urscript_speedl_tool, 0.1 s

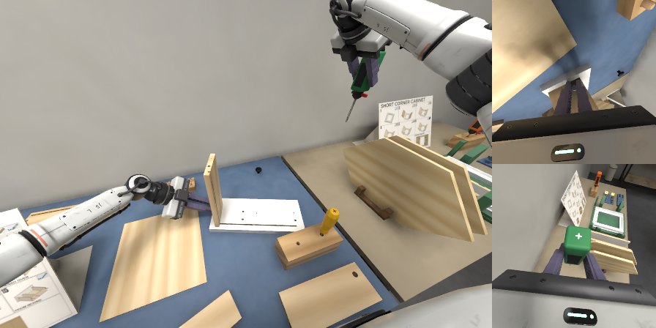R 377 125 571, 63 70 33, 46 0 -89, 42. L -127 522 376, 71 66 22, 3 -35 94, 13. Base. Camera 566, 0 64 77, 100 0 0

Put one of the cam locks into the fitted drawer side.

speedl(in_tool([0.000, 0.000, 0.000, 0.00, 0.00, 0.00]), a=5) # right
rq_move(192) # right
speedl(in_tool([-0.003, 0.000, 0.003, 0.00, -0.03, -0.01]), a=5) # left
rq_move(204) # left
set_base([0.000, 0.000, 0.00])
